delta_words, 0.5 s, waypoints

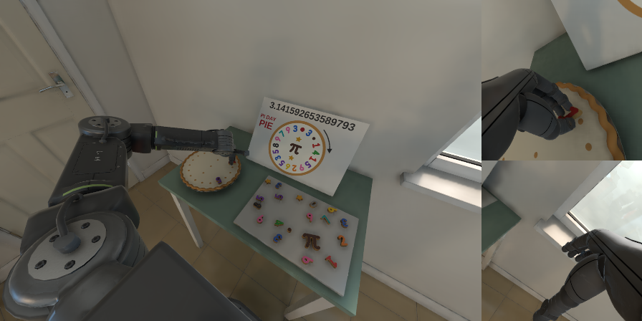R 527 256 124, 0 100 0, 57 0 82, 81, tips 13 -10 103, 18 89 104, 3 90 105, -11 90 102, -24 88 86. L -40 508 526, 0 100 1, -7 1 -100, 9, tips 13 -28 104, 20 -49 105, 5 -50 105, -8 -34 50, -18 -34 45. Base. Camera 584, 0 69 72, 100 0 0

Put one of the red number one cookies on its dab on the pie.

L left 1 down 13 away 1 ccw 2 close 9t501495499i500503499m500503499r500501501l500500500 B500500500
